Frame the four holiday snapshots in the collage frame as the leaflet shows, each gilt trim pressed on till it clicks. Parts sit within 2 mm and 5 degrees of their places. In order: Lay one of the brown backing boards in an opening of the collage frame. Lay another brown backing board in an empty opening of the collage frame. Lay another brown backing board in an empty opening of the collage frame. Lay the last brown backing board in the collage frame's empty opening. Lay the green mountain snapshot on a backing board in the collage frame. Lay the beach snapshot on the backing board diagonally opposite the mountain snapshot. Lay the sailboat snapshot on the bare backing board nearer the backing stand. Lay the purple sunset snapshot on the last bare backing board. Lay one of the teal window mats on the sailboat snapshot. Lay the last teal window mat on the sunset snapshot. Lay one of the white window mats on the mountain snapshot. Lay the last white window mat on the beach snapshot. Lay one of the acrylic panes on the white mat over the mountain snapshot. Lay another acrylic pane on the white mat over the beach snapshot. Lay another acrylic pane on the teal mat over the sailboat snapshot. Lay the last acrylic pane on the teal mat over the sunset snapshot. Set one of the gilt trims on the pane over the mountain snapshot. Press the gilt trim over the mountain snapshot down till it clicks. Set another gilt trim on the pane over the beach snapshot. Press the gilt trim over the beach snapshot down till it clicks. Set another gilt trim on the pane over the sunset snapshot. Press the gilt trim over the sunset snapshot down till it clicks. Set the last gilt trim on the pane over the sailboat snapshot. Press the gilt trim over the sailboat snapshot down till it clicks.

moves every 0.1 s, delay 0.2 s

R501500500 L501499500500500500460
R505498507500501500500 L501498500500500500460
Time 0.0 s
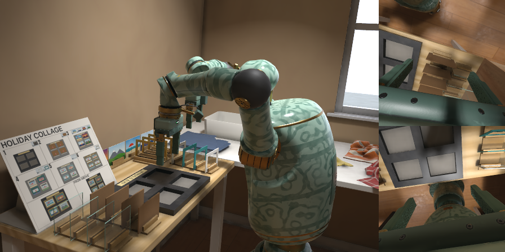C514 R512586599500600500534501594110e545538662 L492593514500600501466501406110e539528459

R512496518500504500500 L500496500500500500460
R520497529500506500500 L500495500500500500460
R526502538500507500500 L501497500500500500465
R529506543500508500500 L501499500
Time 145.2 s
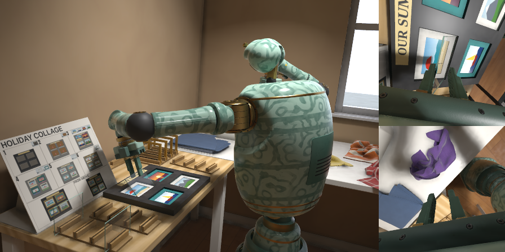C514 R606578698500600499549500413026e669560700 L460634578534593486585463461026e469570520

L494519503503500506500
L495518502503500506500
L492511503503500506500
L489503505503500506500
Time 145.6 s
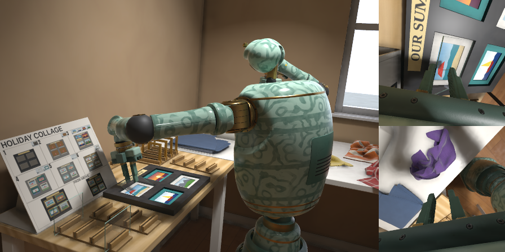C514 R606578698500600499549500413026e669560701 L456642580526596489587471460026e469572521

L492499504
hold
hold
hold
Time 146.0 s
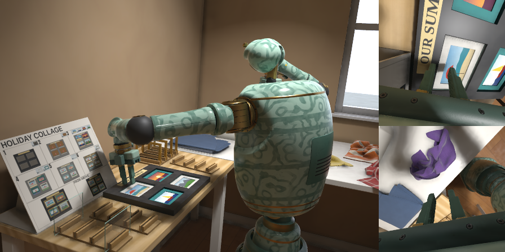C514 R606578698500600499549500413026e669560700 L453644582520598492589478460026e469573521

hold
hold
L501500499
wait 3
L502492486500500501500
L503486472501500502500
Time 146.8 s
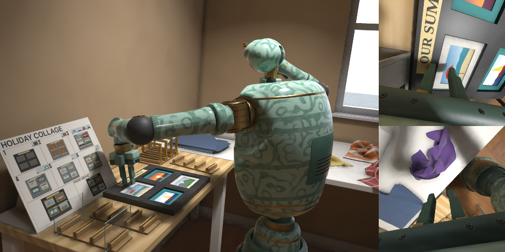C514 R606578698500600499549499413026e669560700 L453644581520598492589478460026e469573521

L503484458502500503500
L503486451501500503500
L504486447501499503500
L504486447501499503500
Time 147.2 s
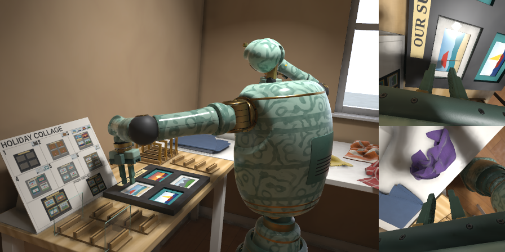C514 R606578698500600499549499413026e669560700 L454639571517598493589481459026e473570511

L504486446501500503500
L504487446501500503500
L505487446501500503500
L505487447500500503500e540491471
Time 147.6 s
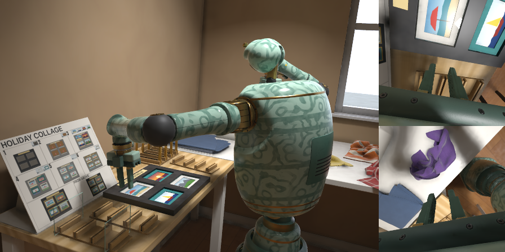C514 R606578698500600499549499413026e669560700 L455634549512599495591487460026e487565492

L504487447500500503500e541493474
L504487447501500502500e540492478
L504487446501500502500e540490481
L504487446501500503500e538491485
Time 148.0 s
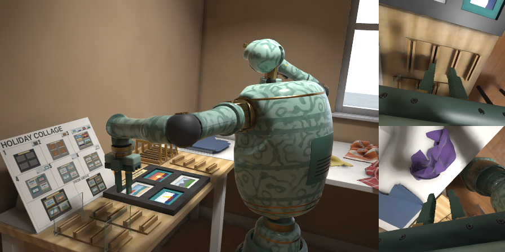C514 R606578698500600499549499413026e668560701 L457629527507600497591492459026e504560480

L504487447501500503500e537492488
L504487448500499503500e531492492
L504489455500499503500e524494495
L503492466500500502500e519496496
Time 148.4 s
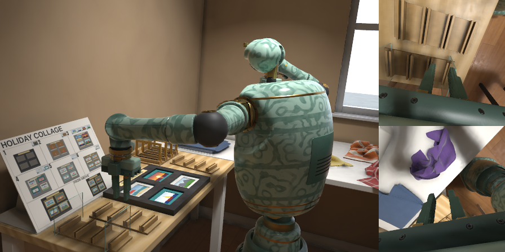C514 R606578698500600499549500413026e669560700 L458623505503600500591497459026e520557473

L502495481
L501498493
hold
hold
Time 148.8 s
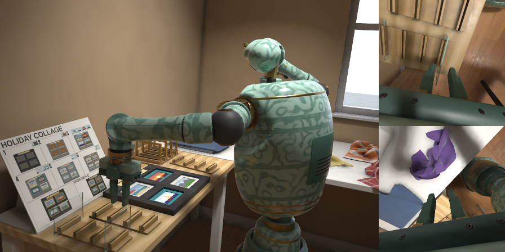C514 R606578698500600499549500413026e669560700 L459620490500600500591500460026e528555471

L500500500
hold
L499500500
L499500501
hold
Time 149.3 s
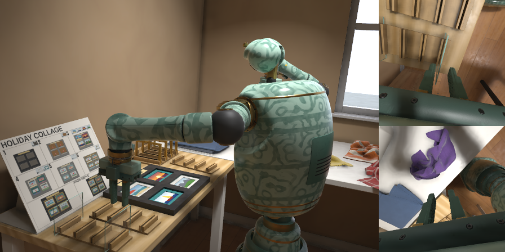C514 R606578698500600499549500413026e669560700 L459620490500600500591500460026e528555471

hold
hold
L500508499
L500516499501500500500
L500521499
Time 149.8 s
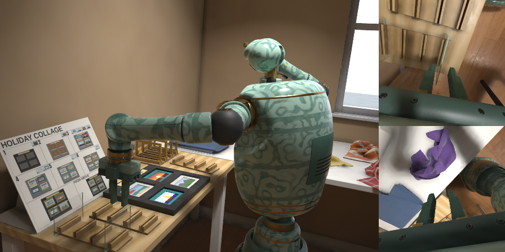C514 R606578698500600499549500413026e669560700 L459620490500600500591500460026e528555471

L500521499
L500520500
L500517500
L500510499e499507500
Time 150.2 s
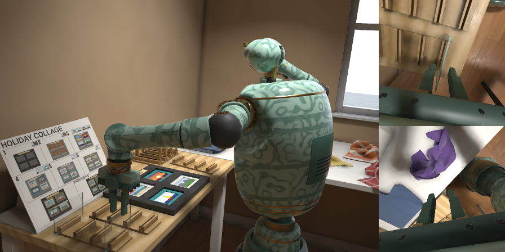C514 R606578698500600499549500413026e669560700 L459628490501600501592500460026e527557471

hold
L501500500
L501499500501500500474
hold
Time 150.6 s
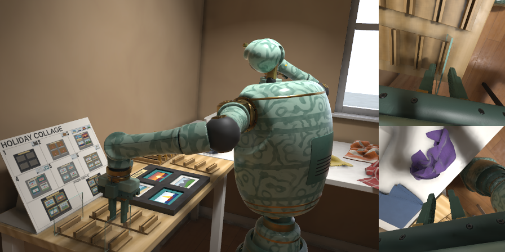C514 R606578698500600499549499413026e669560701 L459633490500600501592500460026e526560471

L500500500500500500500
hold
L500498500
L500486500
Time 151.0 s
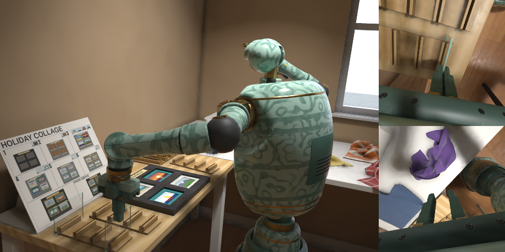C514 R606578698500600499549500413026e669560701 L459633490500600501592500460002e526560471

L501474502
L507473513499500498500
L512480527497500496500e497492501
L516491539496501494500e488496503
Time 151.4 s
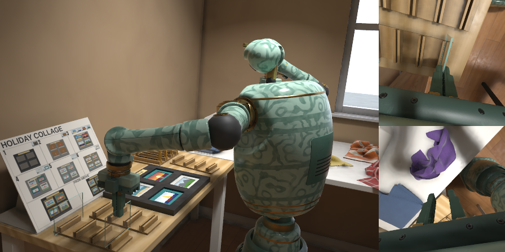C514 R606578698500600499549500413026e668560701 L459627490500600501592500460002e527557471

L519500546496501493500e482498504
L522504549496500493500e476500507
L522504550496500493500e473502508
L522504550496501493500e468505511
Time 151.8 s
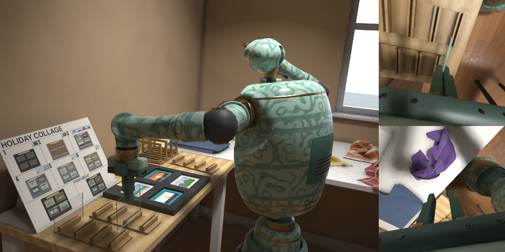C514 R606578698500600499549500413026e669560700 L465623505508600495591491459002e523554472

L521503550496501492500e462508514
L521503550496500492500e458511519
L522504549496500493500e457513523
L522504550496500493500
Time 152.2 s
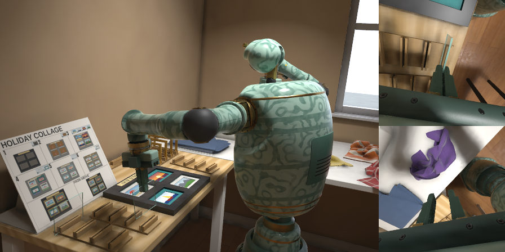C514 R606578698500600499549499413026e669560701 L475624525518598488589479459002e510556477

L522503550496501493500
L522503550496501492500
L522503548496500493500
L518503541496500494500
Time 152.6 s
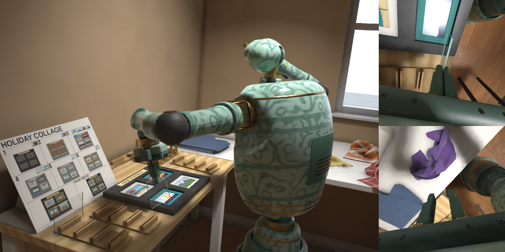C514 R606578698500600499549500413026e669560701 L484626545527594481586467461002e491562488

L514502531498500495500
L508501518499500497500
hold
hold
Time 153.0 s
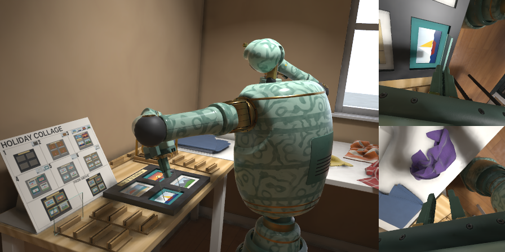C514 R606578698500600499549499413026e668560701 L491627562535590475582457463002e477569504

hold
hold
L501502499
L502505499501500500500
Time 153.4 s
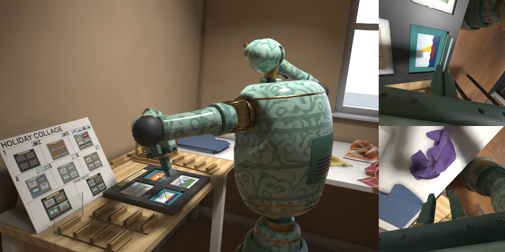C514 R606578698500600499549500413026e669560701 L492627564536590475582457463002e476570506

L502507500
L502506501500500501500
L502505502500500500500
L503503501501499499500
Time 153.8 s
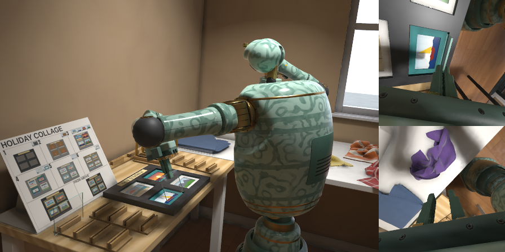C514 R606578698500600499549500413026e669560701 L493629564536590476582457462002e476570506

L503503497504497498500
L502504494507497498524
L502503495506498498500
hold
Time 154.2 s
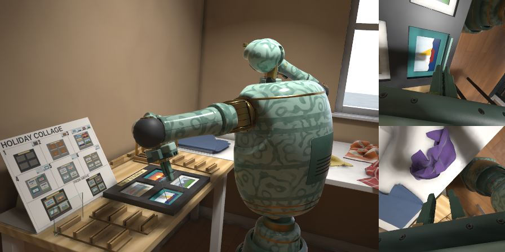C514 R606578698500600499549499413026e669560701 L494631563538590480582457463002e477570505

hold
L499500501
L494502502501500503500
L489505503502500505500
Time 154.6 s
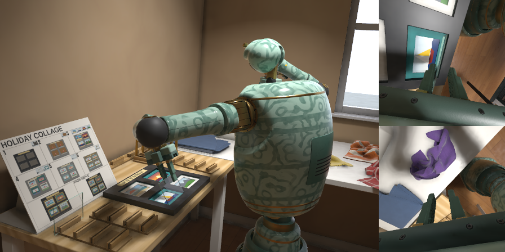C514 R606578698500600499549499413026e669560700 L494632563539590483582457462026e479569501

L485509505502500505500
L483511507502500505500
L486514506502500505500
L490517504503500506500
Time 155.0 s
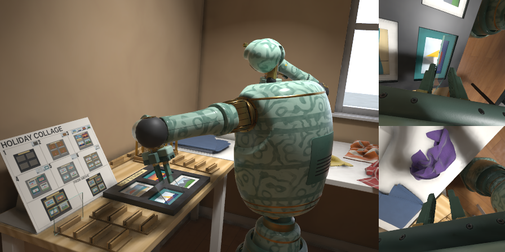C514 R606578698500600499549500413026e669560701 L489634565534593486585463461026e479569502

L494519503503500506500
L495518502503500506500
L492511504503500506500
L489503505503500506500
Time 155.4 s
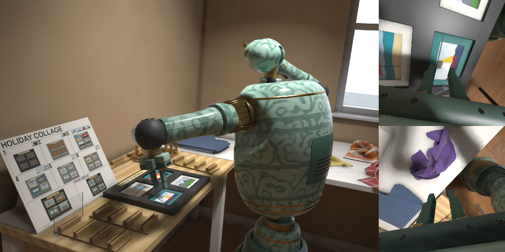C514 R606578698500600499549500413026e669560701 L485642567526596489587471460026e478571503

L492499503502500504500
L497499501
hold
hold
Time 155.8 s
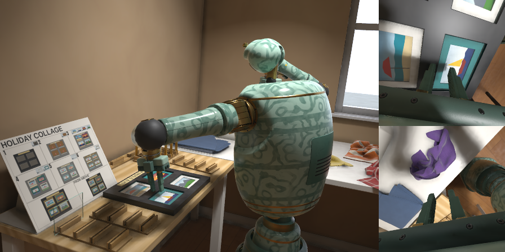C514 R606578698500600499549500413026e669560701 L481644568520598492589478460026e478572503

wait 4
L490492489500500501500
L478485478500500502500
L468482468501499503500
L462484463501499504500
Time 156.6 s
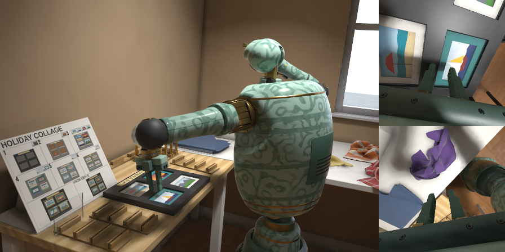C514 R606578698500600499549499413026e669560701 L479642565519598492589479459026e479571502

L459485460501500504500
L458486460501500504500
L458486459501500504500e514493486
L458485460501500504500e512496489
